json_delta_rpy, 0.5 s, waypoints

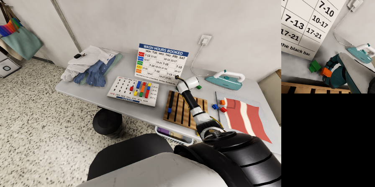R 458 -550 769, 0 0 -100, 60 -80 0, 19, tips 15 27 124, 23 61 125, 6 61 125, -10 40 59, -21 40 54. Base. Head -17 52. Camera 86 -28 1419, 55 -18 -81, -30 -95 1

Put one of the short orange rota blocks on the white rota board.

{"arm": {"position": {"x": 9.9, "y": 24.8, "z": 49.7}, "rotation": {"roll": -0.1, "pitch": -0.5, "yaw": 6.9}, "grip": 0.04, "thumb": {"thumb_x": 1.1, "thumb_y": 16.3, "thumb_z": -4.3}, "index": {"index_x": -1.4, "index_y": -8.2, "index_z": -2.0}, "middle": {"middle_x": -0.4, "middle_y": -8.2, "middle_z": -3.2}, "ring": {"ring_x": 0.1, "ring_y": 1.7, "ring_z": -3.2}, "little": {"little_x": -0.2, "little_y": 1.4, "little_z": -3.0}}, "head": {"pan": 0.1, "tilt": -0.1}}
